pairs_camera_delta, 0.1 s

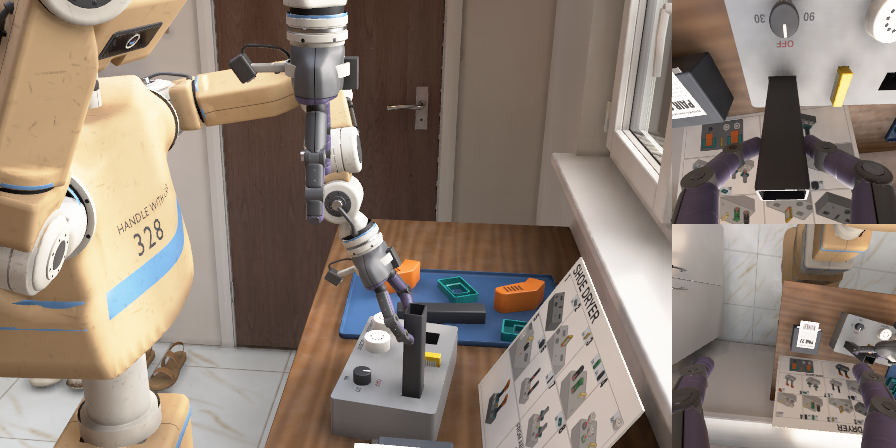R -17 -42 803, 1 93 38, 5 -38 93, 126, tips 0 -74 146, 0 74 147. L 117 164 1192, 47 86 20, 27 -35 90, 33, tips 0 24 145, 0 -26 146. Base. Camera 1626, -1 -93 -38

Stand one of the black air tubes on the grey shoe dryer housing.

R: position x=+0 y=+0 z=+0 | L: position x=+0 y=+1 z=-1 grip=-18 thumb thumb_x=+0 thumb_y=+0 thumb_z=-1 index index_x=+0 index_y=+1 index_z=+0 | base forward=+0 left=+0 turn_left=+0.0
